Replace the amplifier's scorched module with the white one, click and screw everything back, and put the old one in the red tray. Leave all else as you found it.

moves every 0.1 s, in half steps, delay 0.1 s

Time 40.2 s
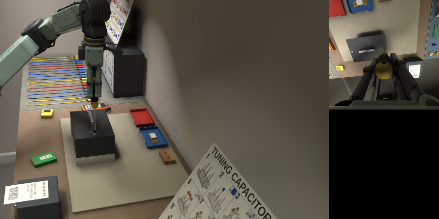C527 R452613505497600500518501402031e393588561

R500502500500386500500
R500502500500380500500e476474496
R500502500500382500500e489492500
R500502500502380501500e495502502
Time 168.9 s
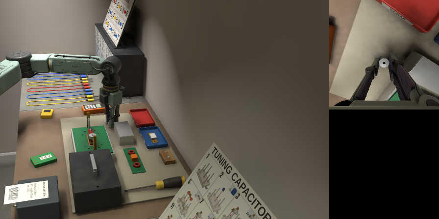C527 R457679571500600500574500433023e367625578

R500502500500500500500
hold
R500474500
R500428500e503460497
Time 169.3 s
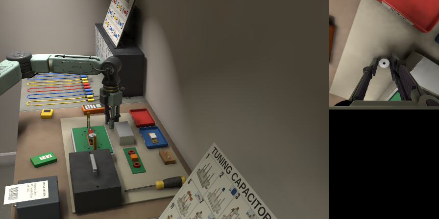C527 R457679571500600500574500433031e367624578

R500396500e507444494
R502386501e510440491
R498398484500512500500e505432489
R490426452500532500500e497434488
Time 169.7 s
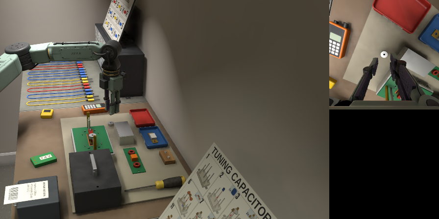C527 R457657571500600500573500432031e368611577

R484452421500550500500e495460491
R481482402499564502500e501492498
R481498394499570502500e511506500
R477502392499572502500e515508500
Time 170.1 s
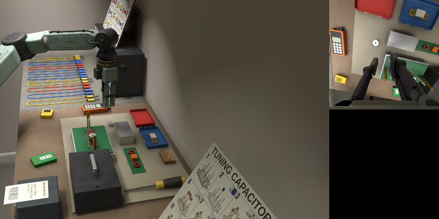C527 R453648553500600500540500408031e368606576

R478502390497574501500e522510499
R479502388497574501500e534512497
R482518401498564499500e537518496
R485548419498552499500e533534499
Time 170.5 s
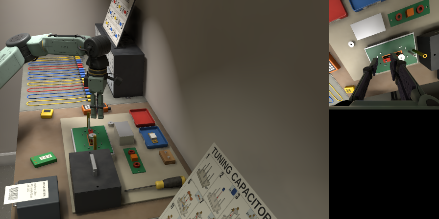C527 R449649529500600501486500401031e375608575

R490552448497536501500e523534501
R496526479497516501500
hold
hold
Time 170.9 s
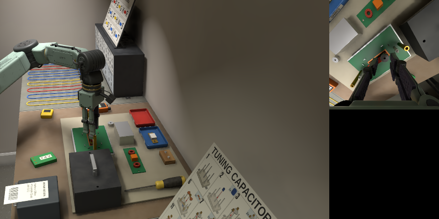C527 R447657520500600500465500406031e378612575

R500500500
R501508498500506500500
R501520498500516500500
R500528500500518500500
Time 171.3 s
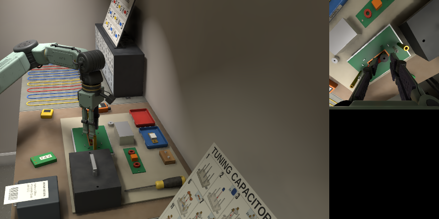C527 R447658519500600500462499408031e378614575

R500532500
R500524500500502500481
R500512500
hold
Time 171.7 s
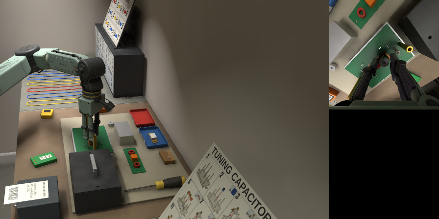C527 R447664519500600499456499410028e378617576

hold
hold
hold
hold
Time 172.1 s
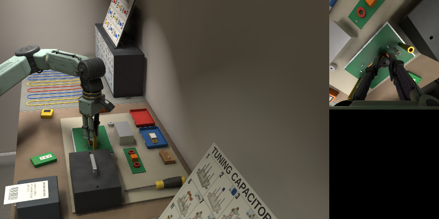C527 R447664519500600499456499410023e378617576

hold
R498500499500482500500e499488497
R498500499502448501500
R498500499502424501500e494478499
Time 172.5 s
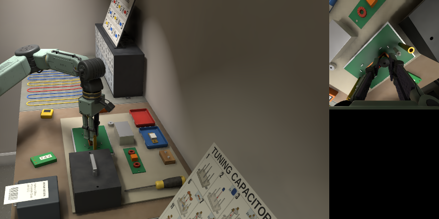C527 R447664520500600500460500408023e378617576

R498500499500416500500
R498500499500410500500e493472497
R499500497500398500500
R499500497500388500500e492464494
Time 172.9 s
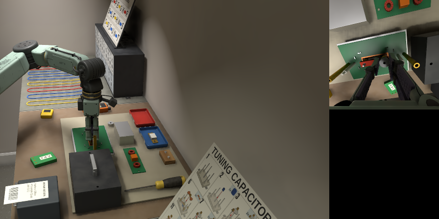C527 R447664520500600500530500405023e376610575

R499500497500390500500
R501500498500388500500e493460491
R501500498500388500500
R501500498500388500500e494458489
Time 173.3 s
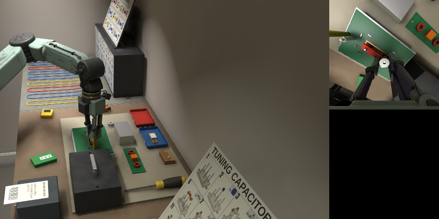C527 R447664520500600500586500448023e375604574

R501500498500390500500e498470490
R501500498500388500500e504494495
R501500498500388500500
R501500498500390500500e504504500
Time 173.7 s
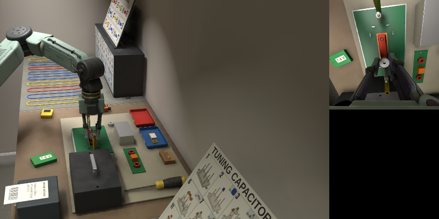C527 R447664519500600500592500540023e373598572

R503500499500390500500
R503500499500390500500e504506502
R503500499500390500500
R503500499500390500500e500498500
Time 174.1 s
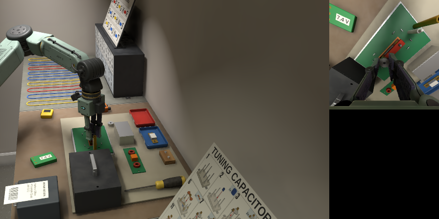C527 R447664519500600500532500595023e374599572

R503500499500388500500e501506503
R502500501500390500500
R502500501500390500500e502504501
R502500501500390500500
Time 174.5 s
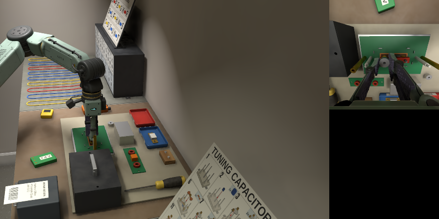C527 R447663519500600500451500587023e374599573

R502500501500390500500e502504501
R502500501500390500500e500502500
R500500500500390500500e501498498
R500500500502388501500e502502501
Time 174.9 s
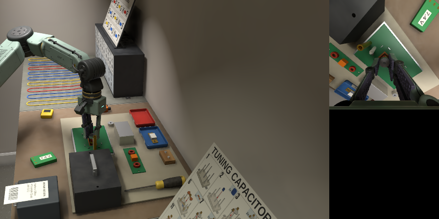C527 R447663519500600500402500522023e374599573

R500500500502390501500
R500500500500416500500
R500500500500458500500
hold
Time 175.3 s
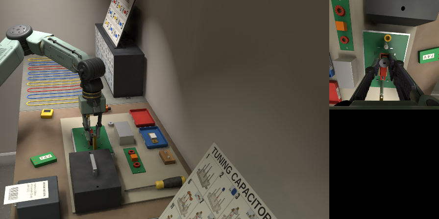C527 R447663519500600500411500455023e374597572

hold
R500500500500500500510
R500500500500500500508
hold
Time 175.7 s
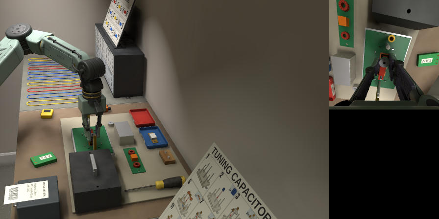C527 R447663519500600500412500453023e374597572

hold
R500500500500508500500
R500500500500548500500
R500500500500592500500e507530509
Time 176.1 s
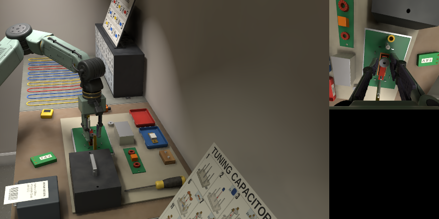C527 R447663519500600500409500460031e374599573

R500500500500612500500
R501500498500612500500e509536508
R501500498500614500500
R500500500500616500500e508534506
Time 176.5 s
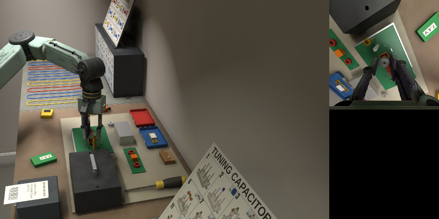C527 R447663519500600500408500540031e376607575

R500500500500616500500
R498500499500616500500
R498502499500616500500e507530503
R500500500500614500500
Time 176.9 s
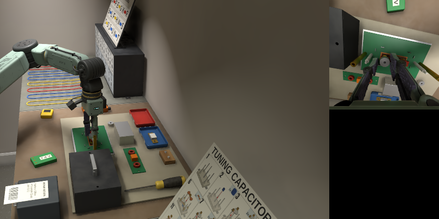C527 R447663519500600500472500596031e377614576

R500500500500614500500e506518501
R500500500500616500500e498492499
R500500500500614500500e501492498
R500500500500616500500
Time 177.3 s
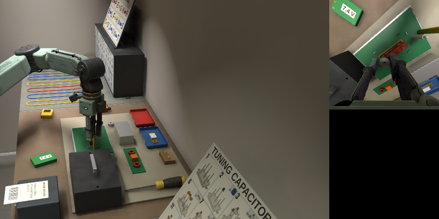C527 R447663519500600500545500589031e378616576

R500500500500614500500e497496501
R499500502500618500500e496490500
R497500501500614500500e503506499
R500502500500614500500e497498501
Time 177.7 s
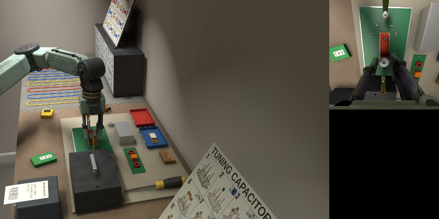C527 R447663519500600500599500512031e378617576

R500500500500616500500e498492499
R500498500500614500500e502506501
R500500500500614500500e502508501
R502502501500614500500e498490499
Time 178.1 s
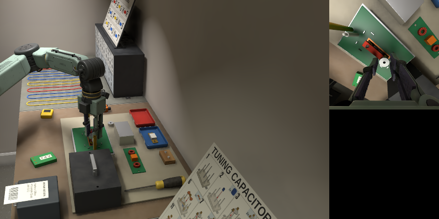C527 R447663519500600500580500440031e378616576

R500500500500614500500
R500498500500618500500e506520501
R502500501500616500500
R502500501498608499484e507522499
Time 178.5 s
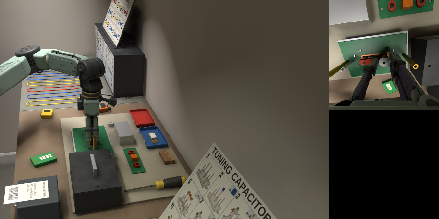C527 R447663519500600500496500400031e379620576

R500500500500568500500
R500500500500524500500
hold
hold
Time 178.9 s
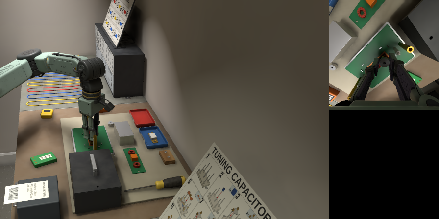C527 R447663519500600500456500410023e379621576

hold
R500500500500492500500
R500500500500452500500
R498500499500408500500e494478499
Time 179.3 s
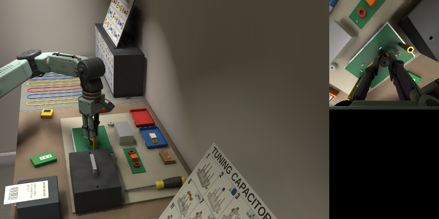C527 R447663519500600500462500407023e379621576

R498500499500388500500
R498500499500386500500e492472499
R499500497500386500500e493466497
R499500497500386500500
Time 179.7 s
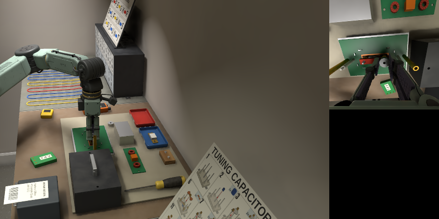C527 R447663520500600500533500406023e378616576

R499500497500386500500e493466495
R499500497500384500500
R501500498500382500500e494464493
R501500498500384500500e493458491
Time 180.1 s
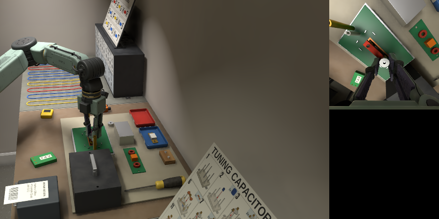C527 R447663520500600500593500463023e376609575

R501500498500386500500
R501500498500384500500e494460489
R501500498500386500500
R503500499500384500500e502492496
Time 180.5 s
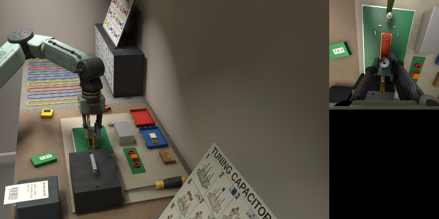C527 R447663519500600500582500557023e374599573

R503500499500384500500
R503500499500384500500e504504502
R503500499500384500500
R503500499500384500500e506512502
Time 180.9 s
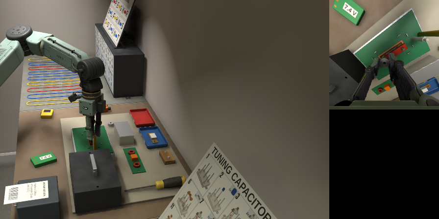C527 R447663519500600500509500600023e374598572

R503500499500384500500
R502500501500384500500e503502499
R502500501500384500500e503502499
R502500501500386500500e501498498
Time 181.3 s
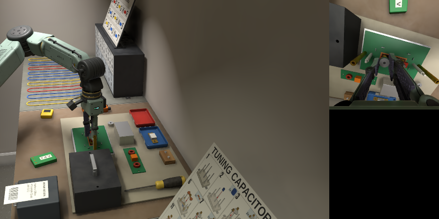C527 R447663519500600500438500578023e374599573

R502500501502386501500e502502501
R502500501502384501500
R500500500502384501500
R500500500500390500500
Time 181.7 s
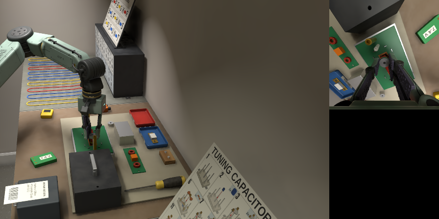C527 R447663519500600500400500493023e374597572

R500500500500430500500e497490497
hold
hold
hold
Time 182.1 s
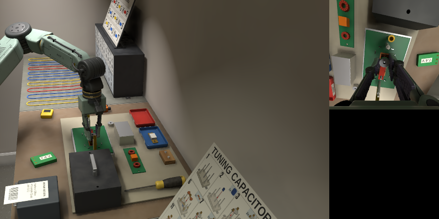C527 R447663519500600500412500453023e374596571

R500500500500500500510
R500500500500500500508
hold
hold
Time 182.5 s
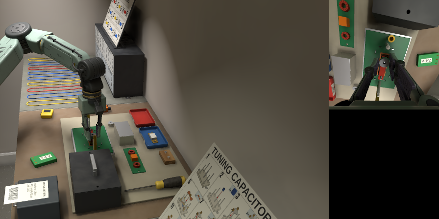C527 R447663519500600500412500453031e374596571

hold
hold
R500500500500526500500
R500500500500572500500
R500502500500604500500e508538512
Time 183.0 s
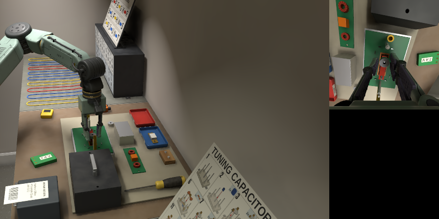C527 R447663519500600500406500467031e374599573

R500502500500614500500
R501500498500616500500e509536508
R501500498500616500500
R498500499500616500500
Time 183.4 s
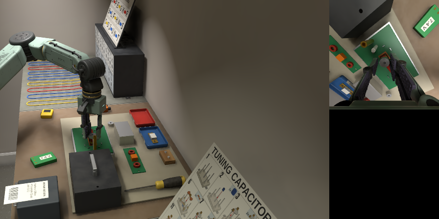C527 R447663519500600500413500549031e376607575

R500500500500616500500e509530504
R500500500500616500500
R500500500500616500500
R500502500500614500500e507532503
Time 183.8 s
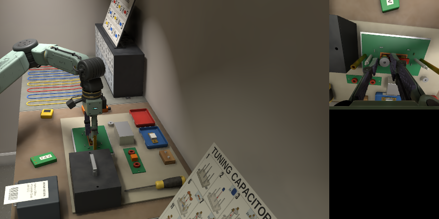C527 R447663519500600500482500598031e378615576

R500500500500616500500e504510500
R498500499500616500500e499486497
R498500499500616500500
R500500500500614500500e504510500
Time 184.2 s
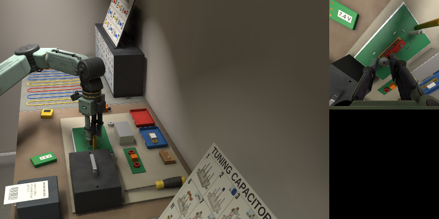C527 R447663519500600500564500577031e378617576

R500500500500614500500e498490499
R499500502500616500500e498494499
R499500502500616500500e502510501
R502500501500616500500e497496501
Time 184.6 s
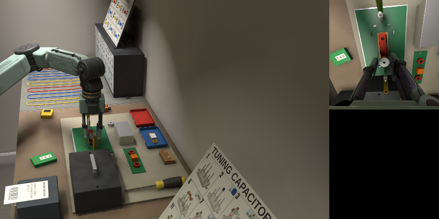C527 R447663519500600500599500512031e378616576

R500500500500616500500e498492499
R500500500500616500500e502508501
R500500500500616500500e497496501
R500500500500616500500e498492499
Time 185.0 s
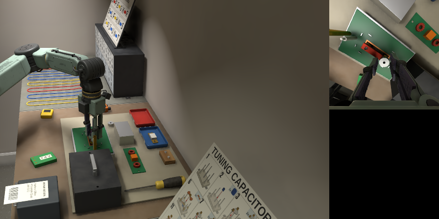C527 R447663519500600500565500424031e378616576

R500500500500614500500
R502500501498614499500e506526501
R502500501500612500500
R500500500500588500484
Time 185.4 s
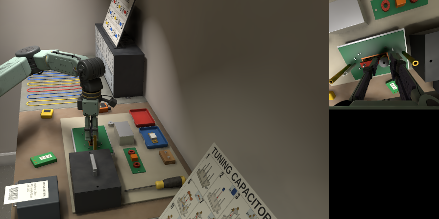C527 R447663519500600500495500400031e378619576

R498502499500544500500
R500500500e497496501
hold
hold
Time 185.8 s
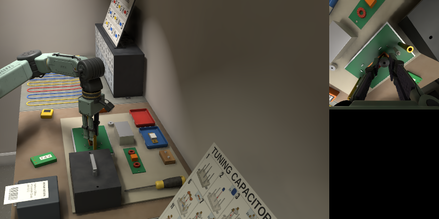C527 R447663519500600500456500410023e379622576

hold
hold
R500498500500500500490
R500498500500474500500
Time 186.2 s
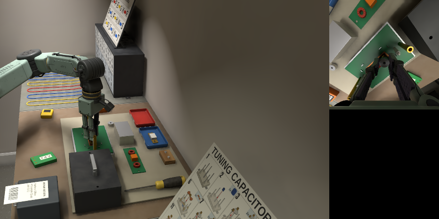C527 R447663519500600500456500410022e379621576

R500498500500428500500e493482501
R500498500500396500500
R500498500500386500500e492468499
R500498500500386500500
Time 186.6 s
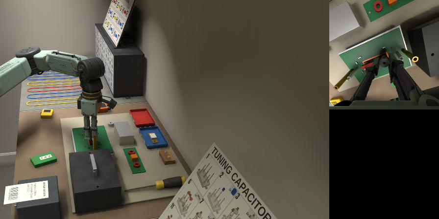C527 R447663519500600500501500400022e378619576

R498498499500386500500e493468497
R499498497500386500500
R499498497500382500500e491464496
R501498498500386500500
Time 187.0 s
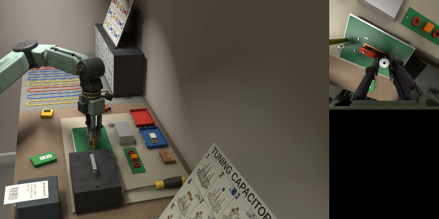C527 R447663520500600500583500445022e376610575

R501498498500386500500e492460492
R501498498500384500500
R501498498500384500500e491458490
R501498498500386500500
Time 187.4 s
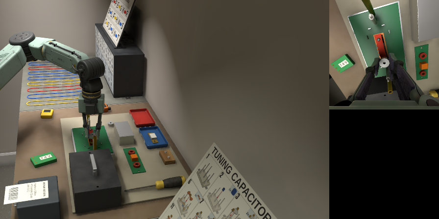C527 R447663519500600500596500529022e374601573

R501498498500386500500e500488496
R501498498500384500500
R501498498500384500500e503500499
R503498499500384500500e504502500
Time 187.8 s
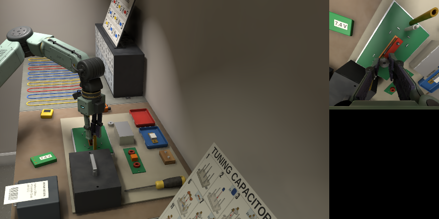C527 R447663519500600500540500591022e374599573

R503498499500386500500e503498499
R503498499500384500500e503500499
R503498499500386500500
R503498499500384500500e504504500
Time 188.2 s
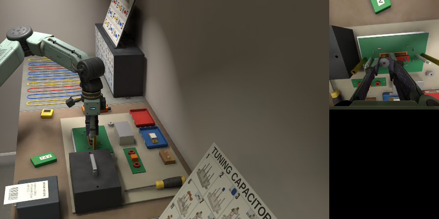C527 R447663519500600500456500590022e374598572

R502498501502384501500
R502498501500384500500e504510502
R502498501500384500500
R502498501500384500500
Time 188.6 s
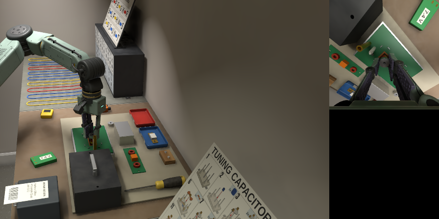C527 R447663519500600500403500524022e374599573

R500498500500386500500e499492497
R500498500500408500500
R500498500500454500500e502502501
hold
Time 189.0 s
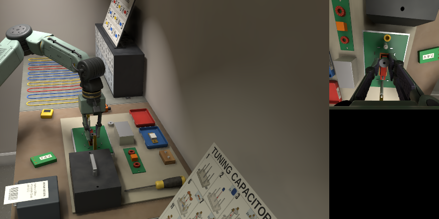C527 R447663519500600500411500454022e374598572

hold
hold
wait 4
R500496500500500500510
R500496500500500500508
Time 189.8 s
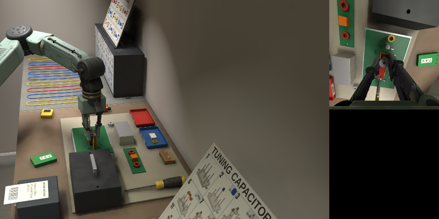C527 R447663519500600500412500453022e374598572

hold
hold
hold
hold
